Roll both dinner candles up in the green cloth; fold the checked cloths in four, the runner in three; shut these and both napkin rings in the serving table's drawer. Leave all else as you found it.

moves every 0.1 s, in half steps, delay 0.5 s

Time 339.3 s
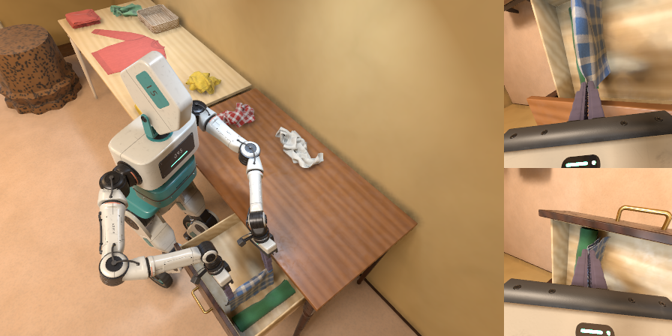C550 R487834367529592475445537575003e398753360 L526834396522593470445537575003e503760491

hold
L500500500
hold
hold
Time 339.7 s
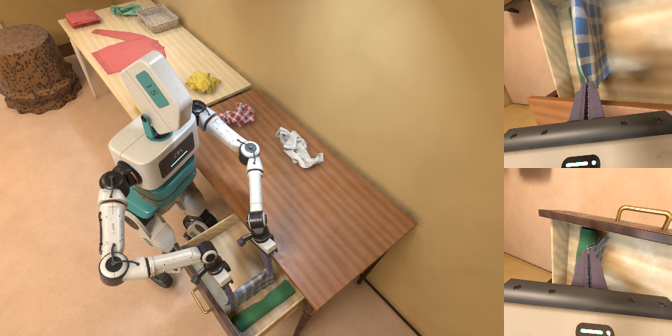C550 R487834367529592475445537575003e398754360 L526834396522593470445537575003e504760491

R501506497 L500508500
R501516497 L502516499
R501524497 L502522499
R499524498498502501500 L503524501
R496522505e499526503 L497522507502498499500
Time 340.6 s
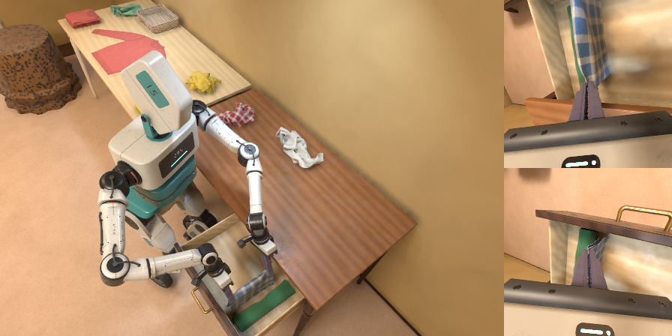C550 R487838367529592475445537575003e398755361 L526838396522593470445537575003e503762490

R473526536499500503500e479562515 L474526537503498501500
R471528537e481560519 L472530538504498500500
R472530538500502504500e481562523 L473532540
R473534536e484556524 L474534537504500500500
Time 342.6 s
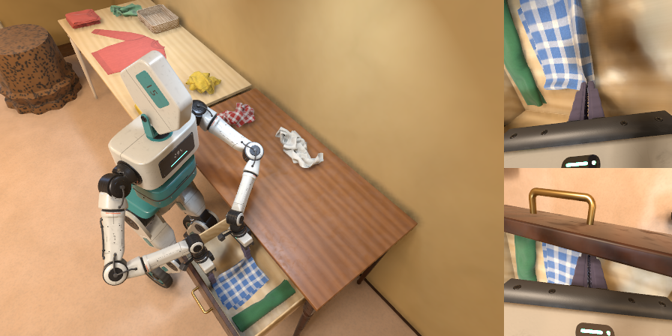C550 R466870396523595480443530577003e382799377 L505869425523595480443530577003e508775505

L500500500
R495502503498500501500 L498502504
R492504510e495510510 L495504510499500498500
R490504513498500501500e491516515 L492506514
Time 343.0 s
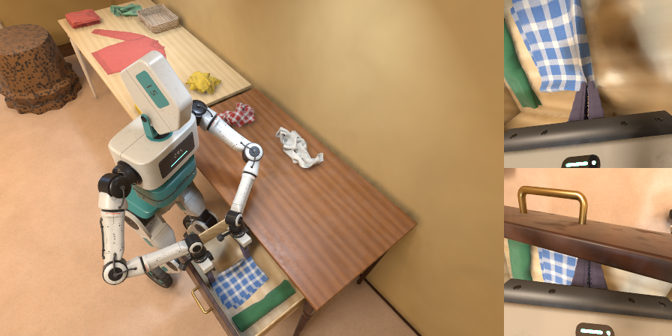C550 R465871397523595481444529577003e381800378 L504871426523595481443529577003e508777505

R490504513e490516513 L491506515499500498500
R490504513497498499500e491514512 L492506514
R490504513e491512512 L492504514499500498500
R492504510498500501500 L494504509
L498502504
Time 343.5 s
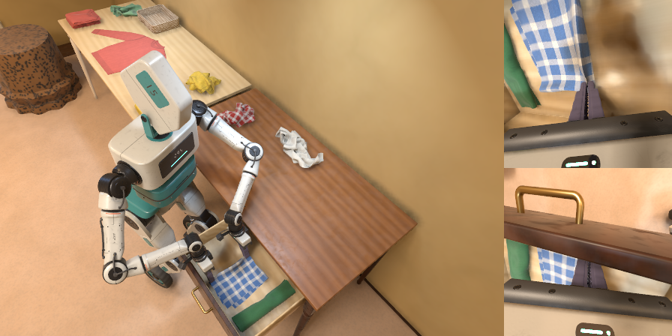C550 R464872398523595480444530577003e381801379 L503872427523595480443530577003e508777506

hold
hold
R497498502500500500512 L499498503500500500512
R497498502500500500527 L499498503500500500527
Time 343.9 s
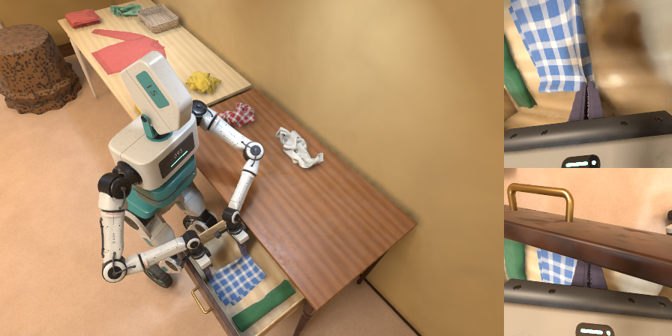C550 R461873401523595479443531576003e378804382 L501873430524595479444531576003e509778508

R497498502 L499498503
L499498503
hold
R499496503 L497496499
R497484507 L494484501
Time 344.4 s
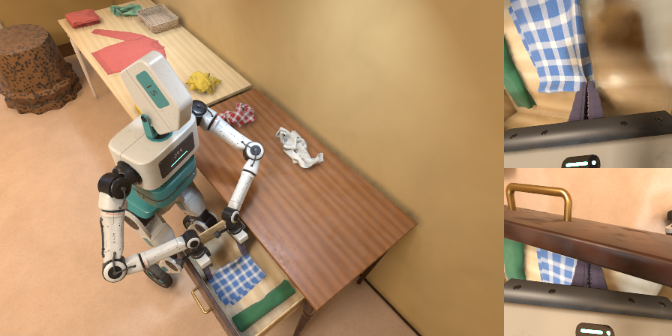C550 R461873401523595479443531576003e378804382 L501873431524595479443531576003e509778509

R495470510e496504505 L491470505
R492452514e499504506 L487452510
R491438515e503500501 L484438512501500502500
R495426510503496505500 L486426511502502503500
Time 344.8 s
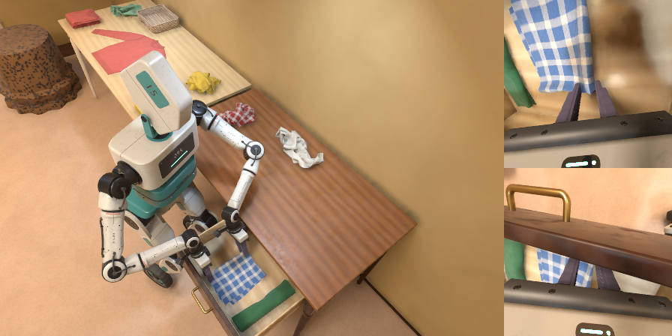C550 R461872402523595479443531576030e378804382 L500872431524595479443531576030e509778509

R496418505508490509500 L490418511504502507500
R498408504511486510500 L492410510505500511500
R498402504512484512500 L492402510505500511500
R497402502512484512500 L490402511505500511500
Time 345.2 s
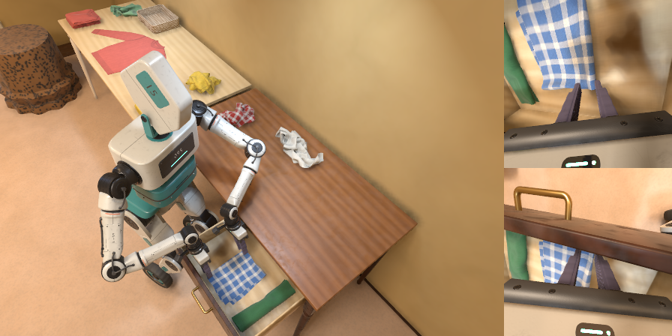C550 R459866404523595479443531576030e377805383 L499866432524595479443531576030e511775510

R498404501511482510500e546466476 L491406512506500510500
R498410497506478510500e542444462 L495408515505496509500
R498412492502474508500e535420450 L498412520506492506500
R496414486501472506500e521406447 L503414528506490506500
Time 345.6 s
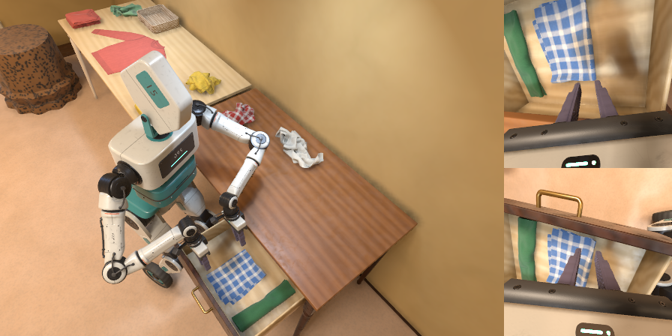C550 R458845406519597486436523573030e384800378 L496845435518596481442526577030e516762514

R496416482501470506500e511402453 L511416533504490507500
R495420480501468506500e503408463 L516420537504488507500
R495426480503468505500e494418471 L518428541506488506500
R496436479502468503500e493436481 L519438542506488506500
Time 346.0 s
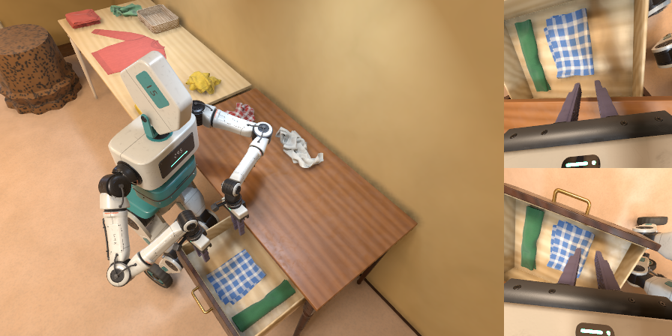C550 R458827405514599494425514565030e391793373 L495827437512598484440520577030e518755516

R499446479502468503503e494448487 L519448542506488506503
R499458484500470504500e499454491 L521458541506486506500
R501464486499472506505e503458493 L522464540506486506505
R502468487499472506500e508462498 L525468541505486504500
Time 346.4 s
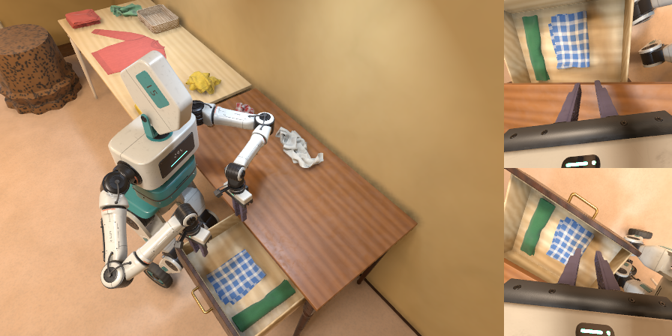C550 R457809402511599497412511546030e394772363 L496809444509599488433515573030e520745522

R503472486499470506500e502466496 L527470544505486504506
R503476486499470506500e503464498 L530476545506486506500
R504480488499472506505e503466498 L531480547506486506503
R504486491499472506500e506470499 L535486549507486503500
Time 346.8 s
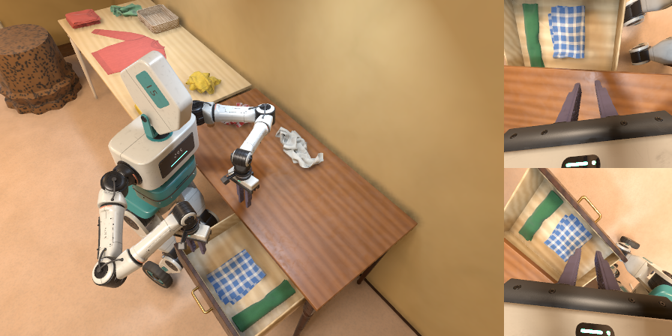C550 R456797397508600501403508524030e393760360 L500797454506600492426509567030e520740529

R504490491498474504500e506474501 L534492547507488503500e497498523
R503494493498484504500e503484501 L522494529504492502500e498496520
hold
hold
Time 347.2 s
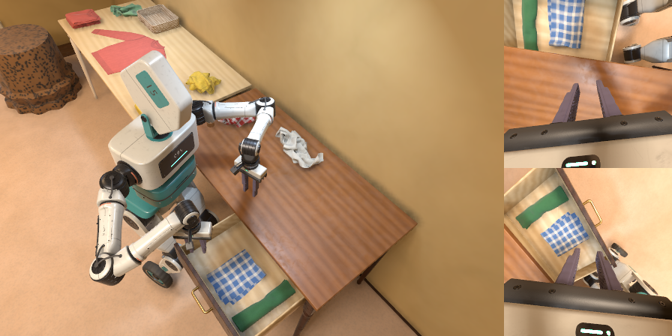C550 R457790394503600501400503502035e394751359 L506790463502600496419504559037e521737538

hold
L500502500
hold
B500500504
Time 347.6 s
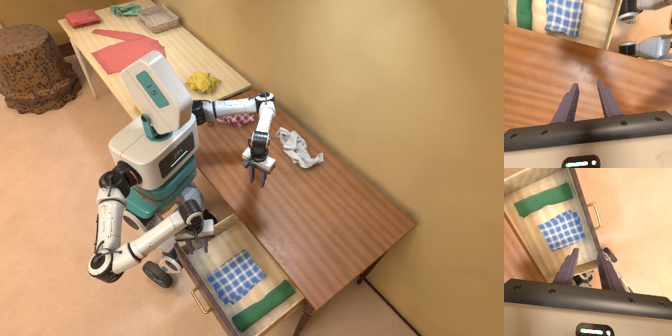C550 R458788393500600500401500484040e395746360 L513788472500600500414500552040e520737545

B500500510
R500500500 B500500516
B500500523
B500500530
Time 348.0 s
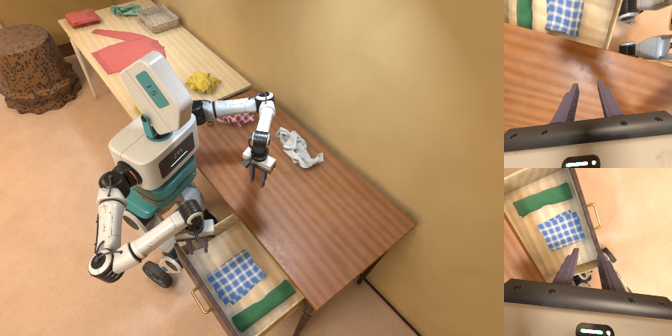C550 R457788393499600500401499484040e395746360 L513788472500600500414500552040e520737545

R503500501 L499500503 B500500536
B500500542
B500500547
B500500553
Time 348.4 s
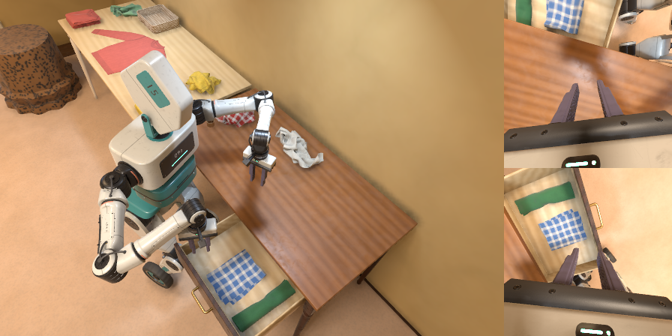C550 R460788394499600500402499482040e399746359 L513788475500600500413500549040e519737548

B500500558
B500500563
L501500502 B500500568
B500500572
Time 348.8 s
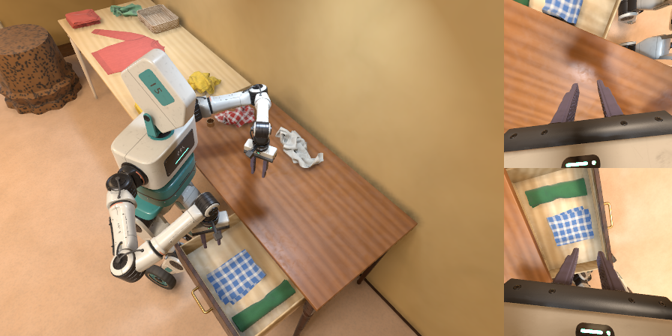C550 R472788402499600500405499470040e419746361 L515788489500600500408500538040e510737565

R500500502 B500500575
B500500577
B500500579
B500500582
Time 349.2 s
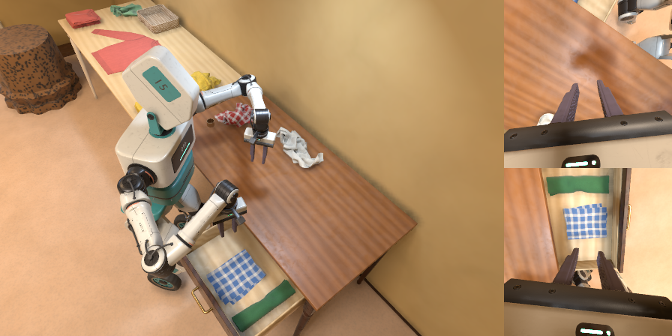C550 R486788414499600500411499455040e437746364 L514788507500600500403500523040e499737579

B500500583
B500500584
B500500584
B500500584
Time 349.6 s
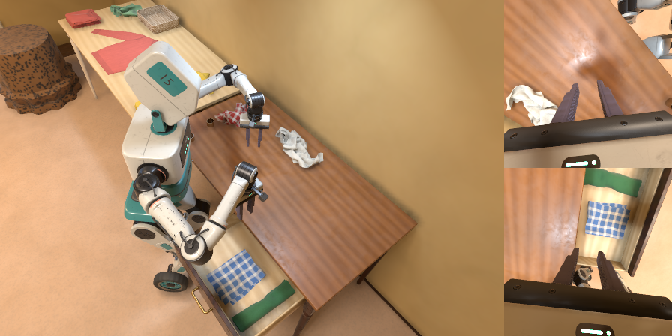C550 R502788436499600500423499436040e465746376 L508788532500600500400500501040e477737599

B500500583
B500500581
B500500579
B500500577
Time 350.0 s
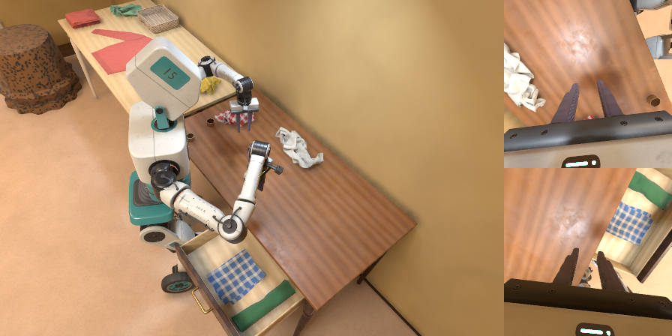C550 R513788462499600499441499419040e493746395 L495788558500600500403500476040e449737615

B500500574
B500500571
B500500567
B500500562
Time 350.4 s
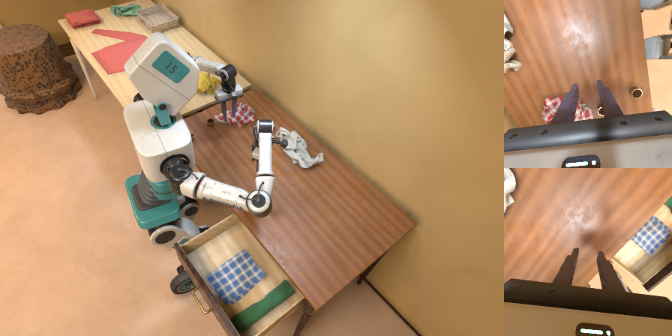C550 R517788491500600499464499407040e515746421 L476788579500600500412500452040e417737622

B500500557
B500500552
R502500499 B500500546
L502500499 B500500540
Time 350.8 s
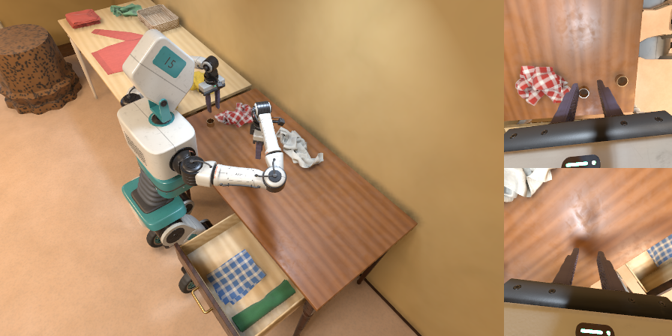C550 R515788518500600499486499401040e528746449 L455788594500600500425500433040e387737623

B500500535
B500500529
B500500522
R501500497 B500500514
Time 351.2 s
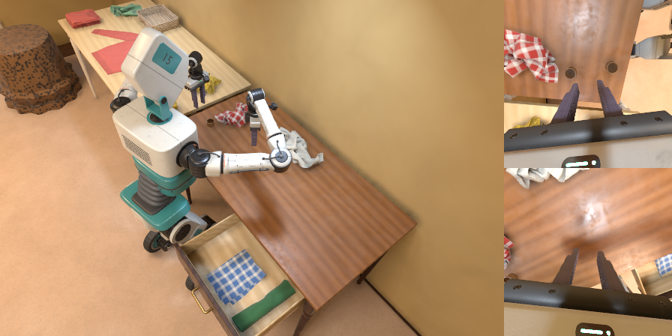C550 R509788537500600499503499400040e534746472 L436788602500600500438500421040e365737618

L503500501 B500500508
hold
hold
hold
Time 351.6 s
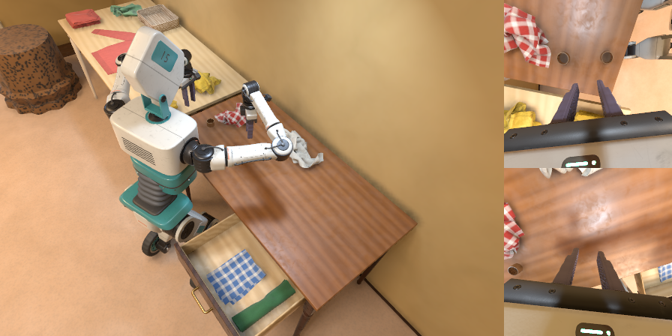C550 R503788549500600499514499401040e536746486 L424788605500600500447500415040e352737613

R499504517500486500500e497492511 L504504507500490500500
R498508536500472500500e494484525 L505508513500482500500
R498510543500466500500e491480531 L507510517500478500500
R498510540500464500500e492480526 L507510517500478500500
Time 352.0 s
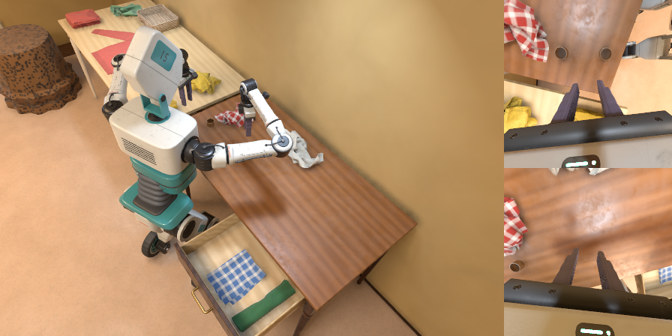C550 R502788551500600499517499402040e536746490 L421788605500600500450500414040e348737612

R498510540500464500500e493480523 L507512517500478500500
R497510541502466499500e490482527 L509510515500480500500
R497512541502468499500e491490524 L508512514500480500500
R498514540501466502500 L508512514500480500500
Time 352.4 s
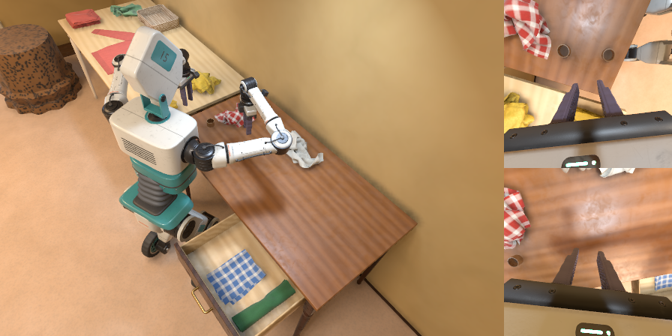C550 R502789556500600499530499405040e535744492 L422789607500600500457500410040e349737612

R497514539501466502500 L508512514502478499500
R496514537500466500500 L508512514502478499500
R496514537502466499500 L508512514500480500500
R496516537502466499500 L508512514500480500500
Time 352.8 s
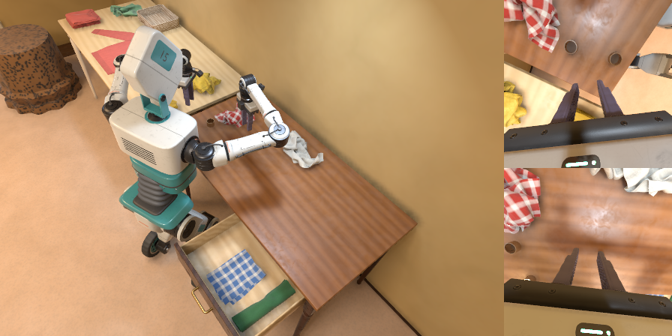C550 R501792566501600499557499418040e532740500 L424792611500600499475499403040e351738612

R496516537500466500500 L508512514500480500500
R496516537500468500497 L508512514500480500500
R496516537503468501500 L511514514500480500500
R495518535503466501496 L513514513502482499496
